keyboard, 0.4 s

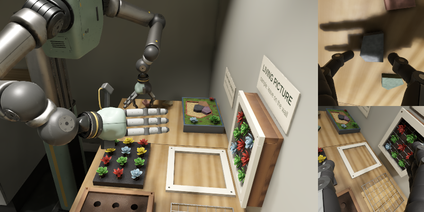R -41 366 559, 68 37 64, 73 -42 -54, 126, tips 0 -75 145, 23 74 147, 0 74 147, -23 74 147. L -80 672 1195, -2 100 0, 99 1 14, 59, tips 0 39 145, 23 -101 131, 0 -37 146, -23 -102 129. Base. Camera 721, 1 49 87, 100 -1 0

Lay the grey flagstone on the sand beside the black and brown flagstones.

L> d2 f18 s1 x8 thumb 0 -4 0 index 0 2 2 middle 0 6 0 ring 0 2 1
